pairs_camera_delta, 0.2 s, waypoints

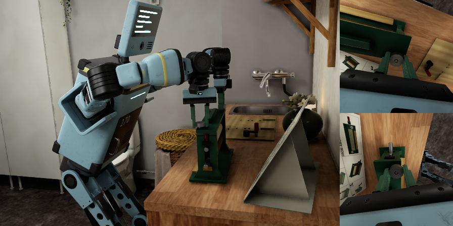R 104 35 1163, 6 97 22, -100 5 7, 33. L 218 -28 1436, 5 98 21, 25 -22 94, 31. Base. Camera 1381, -6 -98 -21

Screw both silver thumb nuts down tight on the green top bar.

R: position x=+0 y=+0 z=+0 rotation rx=+1.9 ry=+26.7 rz=+6.4 grip=-8 | L: position x=+1 y=-1 z=+0 rotation rx=+1.1 ry=+26.9 rz=+5.6 grip=-6 | base forward=+0 left=+0 turn_left=+0.0
